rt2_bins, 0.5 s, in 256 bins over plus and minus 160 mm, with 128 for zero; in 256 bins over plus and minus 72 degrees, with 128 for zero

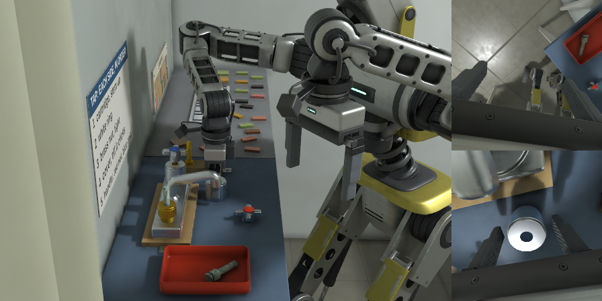R 347 -192 34, 0 -1 -100, -58 -82 0, 71. L 478 292 316, 0 0 -100, 0 -100 0, 110. Base. Camera 1023 858 728, -50 -75 -43, -83 56 0

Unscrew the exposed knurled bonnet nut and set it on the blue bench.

0 134 131 179 128 128 59 90 128 128 128 128 128 128 0 128 128 128
